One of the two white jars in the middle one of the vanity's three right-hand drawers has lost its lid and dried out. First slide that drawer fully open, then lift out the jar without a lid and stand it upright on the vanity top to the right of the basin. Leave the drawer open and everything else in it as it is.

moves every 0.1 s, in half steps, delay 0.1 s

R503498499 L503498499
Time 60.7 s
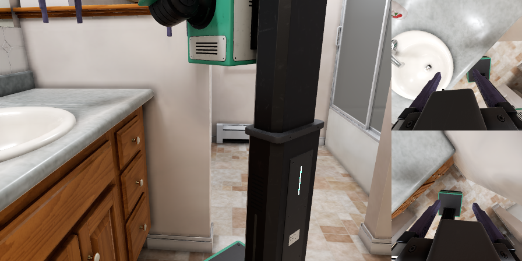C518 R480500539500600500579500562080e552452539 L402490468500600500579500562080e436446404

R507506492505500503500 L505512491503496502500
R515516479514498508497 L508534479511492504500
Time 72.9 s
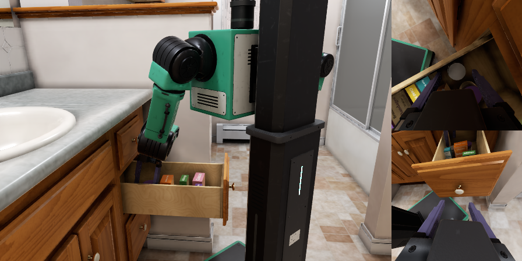C518 R547635506426567491511525596060e609526525 L443640502480596481414492550076e466571441

hold
hold
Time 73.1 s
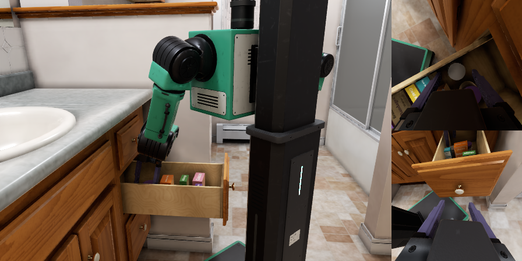C518 R547635506426567491511525596060e609526525 L443640502480596481414492550076e466571441

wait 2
R499498497 L499500497
L497500498
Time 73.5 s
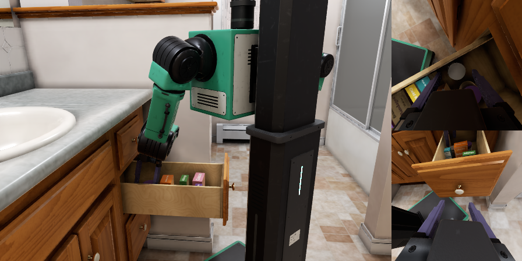C518 R547635506426567491511525596060e609526525 L444640502480596481414492550076e466571441

hold
hold
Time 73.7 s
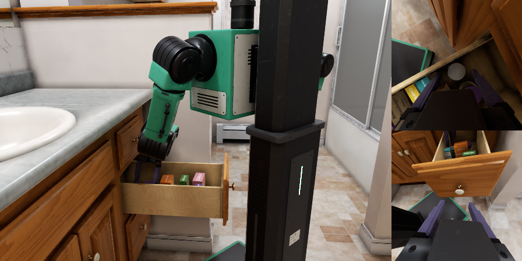C518 R547635505426567491511525596060e609526525 L443640502480596481414492550076e466571441

hold
L497522498
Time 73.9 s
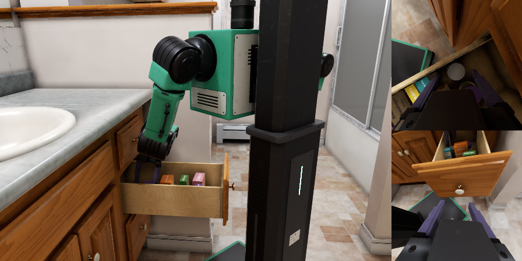C518 R547635505426567491511525596060e609526525 L443640502480596481414492550076e466571441

L495544497
L495558497e499494513
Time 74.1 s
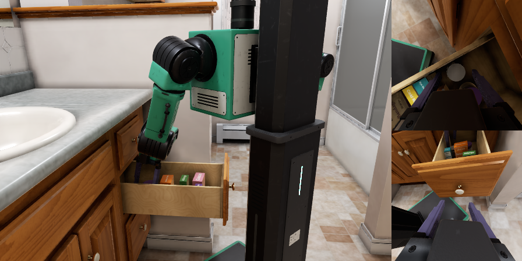C518 R547635505426567491511525596060e609526525 L443644502480596481414492550076e466571442

L495558497
R499500497 L495550497
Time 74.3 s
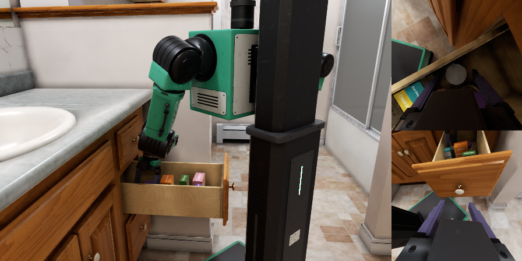C518 R547635505426567491511525596060e609526525 L442650501480596481414492550076e466571443

L497534498
L498518499
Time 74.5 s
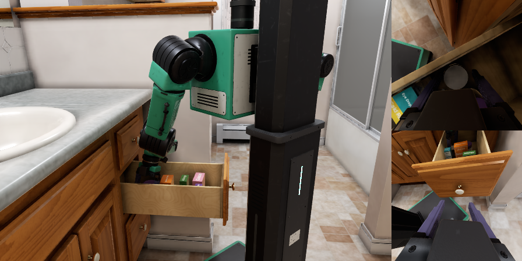C518 R547635505426567491511525596060e609526525 L442655501480596481414492550076e467570445

hold
hold
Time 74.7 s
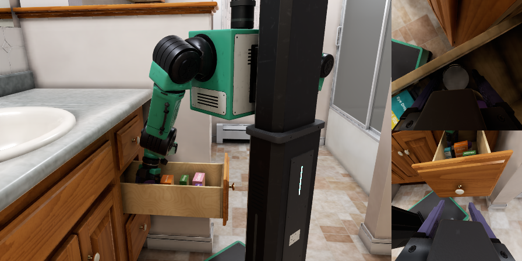C518 R547635505426567491511525596060e609526525 L441657501480596481414492550076e467570447

L499498497500500500494
hold
hold
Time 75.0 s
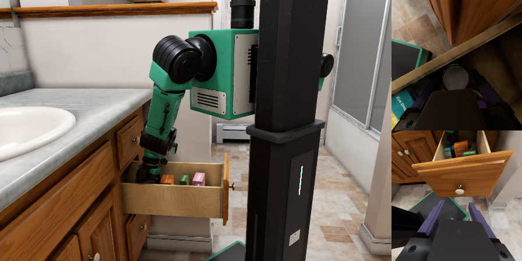C518 R547635505426567491511525596060e609526525 L441657501480596481414492550070e467570447

L501498498502500501494
hold
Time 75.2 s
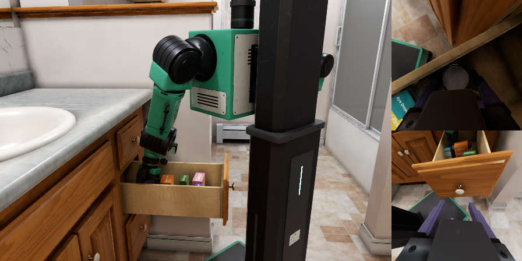C518 R547635505426567491511525596060e609526525 L441657501480596481414492550070e467570447

L500498500500500500494
L498500499
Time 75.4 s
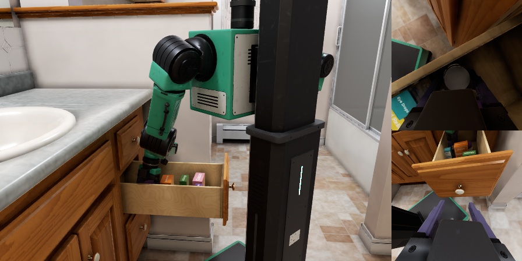C518 R547635505426567491511525596060e609526525 L442657501480596482414491550064e467570446

L500500500500500500494
hold
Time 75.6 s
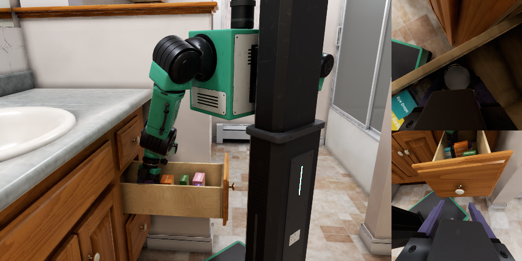C518 R547635505426567491511525596060e609526525 L442657501480596481414492550060e468570446

hold
L499496497
L499480497
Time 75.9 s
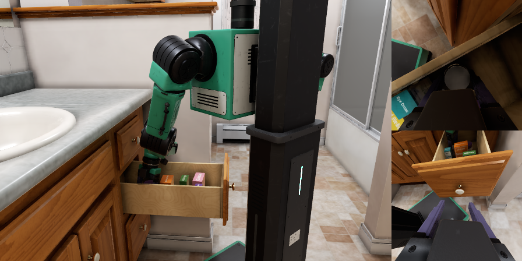C518 R547635505426567491511525596060e609526525 L442657501480596481414492550060e468570446

L500460500
L502440508502508501500
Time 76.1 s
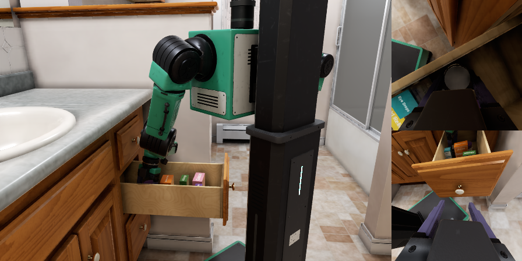C518 R547635505426567491511525596060e609526525 L442655501480596481414492550060e467570445

L507426520505516503500
L510418534506522506500
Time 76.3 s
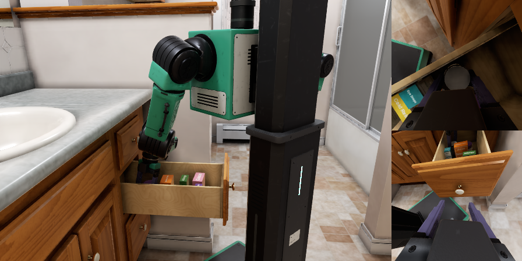C518 R547635505426567491511525596060e609526525 L442649502479596483415491552060e466571443

L519418543506528506500e490494506
L523420551506530506500e490492517
